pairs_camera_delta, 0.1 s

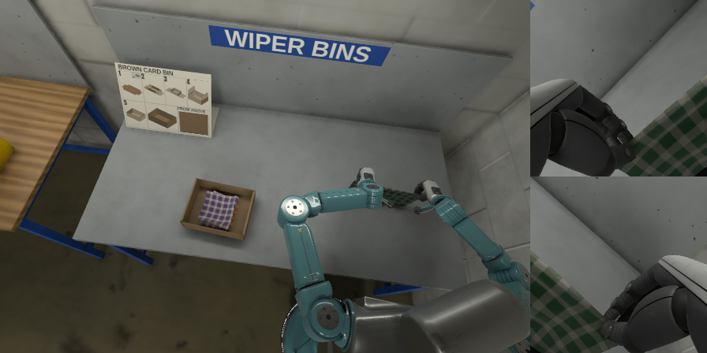R 616 73 1137, -1 27 96, 22 -94 27, 0, tips 16 41 123, 20 55 125, 4 55 124. L 391 24 1149, -1 27 96, -21 94 -27, 0, tips 16 -42 123, 21 -56 125, 5 -57 124. Base. Camera 1978, 5 -44 -90

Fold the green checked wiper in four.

R: position x=-3 y=+18 z=+1 rotation rx=+0.1 ry=+0.3 rz=-0.2 thumb thumb_x=+1 thumb_y=+17 thumb_z=-7 index index_x=+0 index_y=-12 index_z=-5 middle middle_x=+0 middle_y=-5 middle_z=-3 | L: position x=-4 y=+18 z=+1 rotation rx=+0.3 ry=+0.0 rz=+0.0 grip=+1 thumb thumb_x=+1 thumb_y=-14 thumb_z=-6 index index_x=-1 index_y=+11 index_z=-4 middle middle_x=+0 middle_y=+5 middle_z=-2 | base forward=+0 left=+0 turn_left=+0.0
